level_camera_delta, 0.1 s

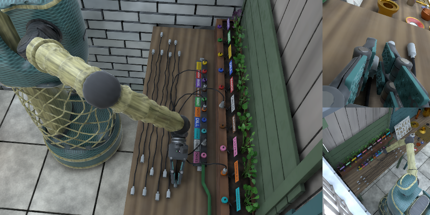R 64 1213 476, -8 44 -89, -100 -1 8, 13. Base. Camera 1246, 0 82 57, 100 0 0

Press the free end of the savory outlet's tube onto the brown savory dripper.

R500498500500500500487
